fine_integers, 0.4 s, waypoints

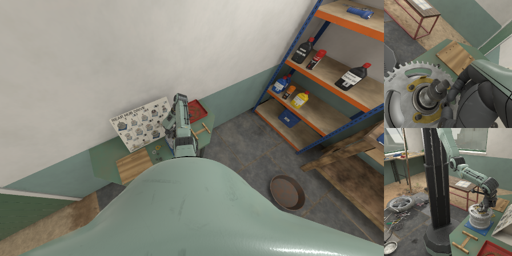R 610 105 145, 6 -7 -100, -58 81 -9, 5, tips 22 39 129, 24 72 131, 8 53 81, -13 49 72. Base. Head -3 58. Camera 100 -4 992, 53 -3 -85, -5 -100 0
61041,10549,14517,-9473,29562,-1348,460,2226,3911,12893,2383,7241,13116,823,5319,8082,-1333,4881,7195,0,0,0,-548,10132

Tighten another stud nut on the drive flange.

60842,10560,14317,-17051,25760,-1158,485,2232,3868,12896,2339,7367,13112,825,5206,8896,-1334,4837,7857,0,0,11,-544,10130
